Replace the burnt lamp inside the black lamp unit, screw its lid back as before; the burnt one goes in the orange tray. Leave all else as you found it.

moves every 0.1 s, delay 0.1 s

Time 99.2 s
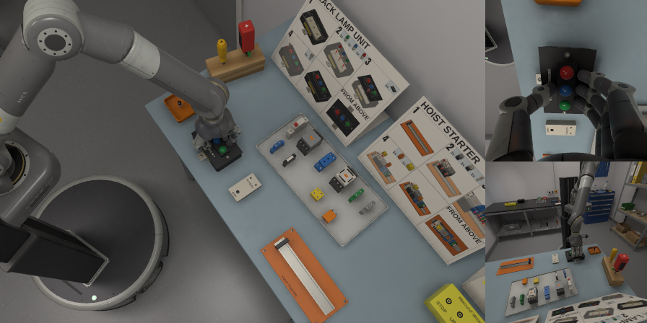C571 R482808375500600500582500558038t500468676i530530678m500530678r470529678e412668374

Rt500487500i500509500r500513500
Rt500497500i500505500r500509499
Rt500502500i500504500
Rm500501500r500500499
Ri500502500r500496500
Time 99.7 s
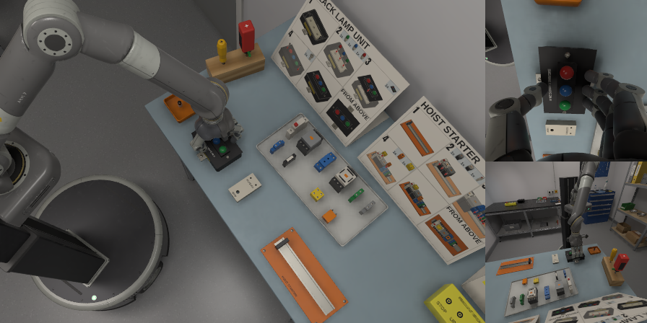C571 R482808374500600500582499558064t500454676i530542678m500541678r470547677e412668374

Rr500495501
Ri500499500
Ri500498500
R500496500
R500488500r500499500
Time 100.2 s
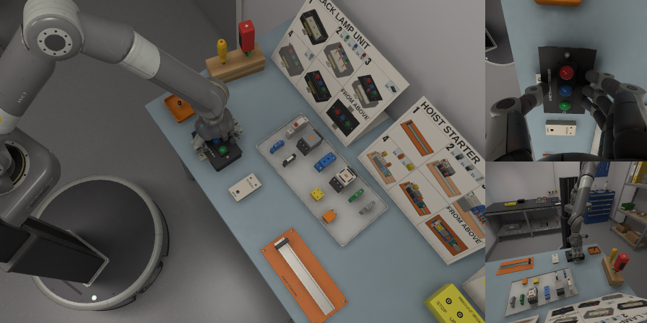C571 R482808375500600500582500558063t500455676i530543678m500541678r470542678e412668374

R501482502500498500500
R503482505500493499500
R507484512500486497500
R511486519501480495500
R514486524501476494500
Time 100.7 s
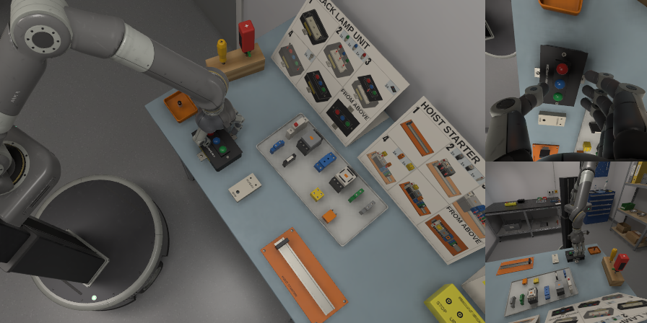C571 R484799378504600501572497570063t500455676i530542678m500541678r470542678e408664373

R514488524502474494500
R514490524502473494500
R515490525503474494500
R515492525504474495500
R516494525504474495500
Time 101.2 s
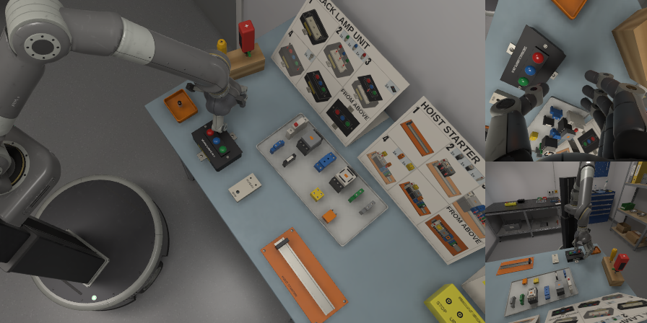C571 R492793393513599509528487595063t500455676i530542678m500541678r470542678e409662369

R516496525505474496500e513507489
R516498526506475497500
R516501526506475497500
R516502525506474497500
R516504524507474497500
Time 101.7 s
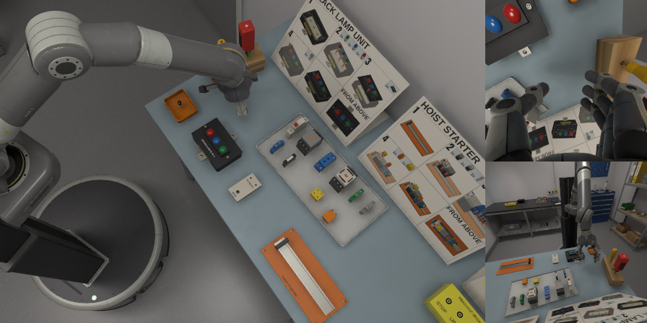C571 R501792407511596524477479595063t500456676i530542678m500541678r470542678e417667362

R516506524507474498500
R515507523507476499500
R513507520506480500500
R509505513504486500500
hold
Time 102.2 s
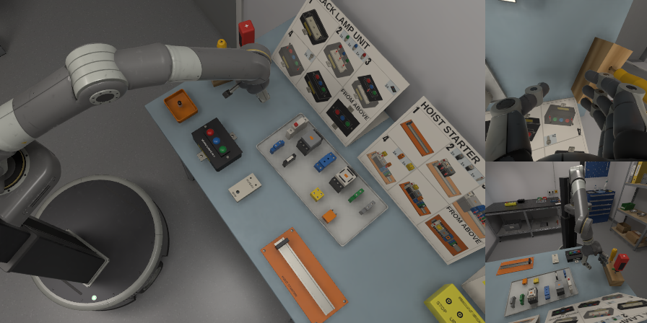C571 R509795420499593537439470573063t500456676i530542678m500541678r470542678e430682357

R500500501501499499500
hold
hold
hold
R508507506502491501500
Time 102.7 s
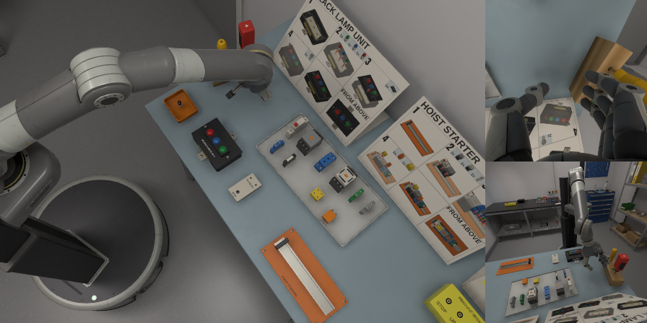C571 R510795420498593538436470571063t500456676i530542678m500541678r470542678e432685357

R514513512504482501500
R510513516504485501500
R501506518502493500500
R495500515501498500500
R496500511
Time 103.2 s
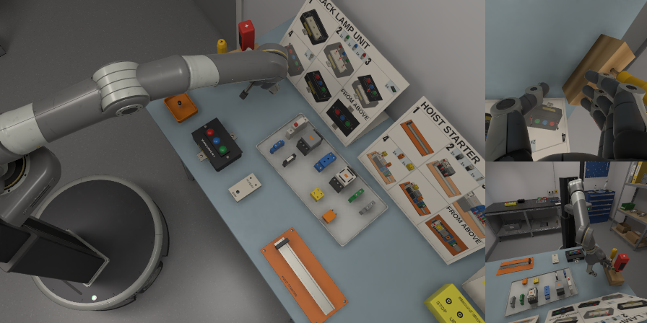C571 R513799428489591541424466555063t500456676i530542678m500541678r470542678e437700359

R498501509
R497500509
R496500507
Rr500503500
R500501501r500504500
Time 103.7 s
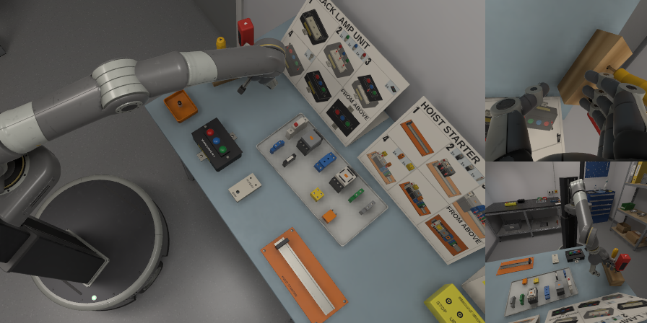C571 R511799431489590541424465555063t500456676i530542678m500541678r470540678e437701361

hold
Rr500503501
Rr500503501
hold
hold
